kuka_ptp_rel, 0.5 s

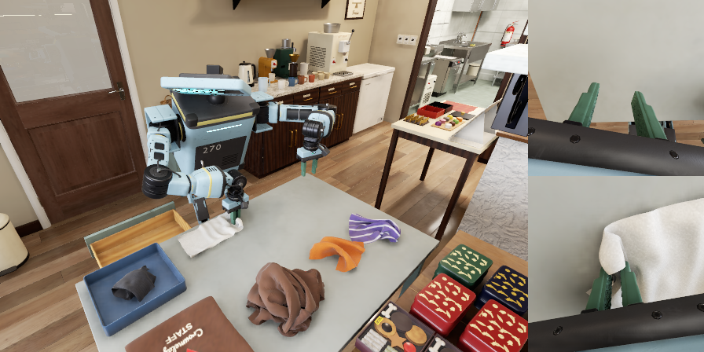R joints 106 24 -105 113 75 -80 80, 388 -77 815, 0 -6 -100, 20 -98 6, 13. L joints 114 57 -82 116 93 -97 53, 448 270 989, 0 0 -100, -10 -99 0, 44. Torso joints 424. Base. Camera 1312 -495 1649, -73 45 -51, 52 85 0

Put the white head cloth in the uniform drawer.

R: PTP_REL {A1 0.24, A2 0.47, A3 -0.51, A4 0.33, A5 -0.69, A6 -0.70, A7 0.07}
R: GRIP(4.0)
